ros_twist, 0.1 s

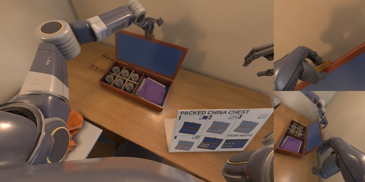R 429 -361 1198, 15 21 -97, 55 79 26, 42, tips 15 18 125, 24 75 125, 6 75 125, -10 40 66, -21 39 60. L 737 36 1095, 20 -6 -98, -94 28 -21, 19, tips 15 -29 125, 23 -63 126, 6 -62 125, -10 -40 66, -22 -39 60. Base. Head 9 59. Camera 102 9 1477, 51 8 -86, 16 -99 0

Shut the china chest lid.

right_twist: {linear: {x: 0.000, y: 0.000, z: 0.000}, angular: {x: 0.00, y: 0.00, z: 0.00}}
right_gripper: {position: 0.042}
right_thumb: {thumb_x: 0.000, thumb_y: 0.000, thumb_z: 0.000}
right_index: {index_x: 0.000, index_y: 0.000, index_z: 0.000}
right_middle: {middle_x: 0.000, middle_y: 0.000, middle_z: 0.000}
right_ring: {ring_x: 0.000, ring_y: 0.000, ring_z: 0.000}
right_little: {little_x: 0.000, little_y: 0.000, little_z: 0.000}
left_twist: {linear: {x: -0.045, y: 0.016, z: 0.015}, angular: {x: 0.00, y: 0.00, z: 0.00}}
left_gripper: {position: 0.015}
left_thumb: {thumb_x: 0.000, thumb_y: -0.012, thumb_z: -0.008}
left_index: {index_x: 0.000, index_y: 0.000, index_z: 0.000}
left_middle: {middle_x: 0.000, middle_y: 0.000, middle_z: 0.000}
left_ring: {ring_x: 0.000, ring_y: 0.000, ring_z: 0.000}
left_little: {little_x: 0.000, little_y: 0.000, little_z: 0.000}
cmd_vel: {linear: {x: 0.000, y: 0.000}, angular: {z: 0.00}}
head: {pan: 0.00, tilt: 0.00}
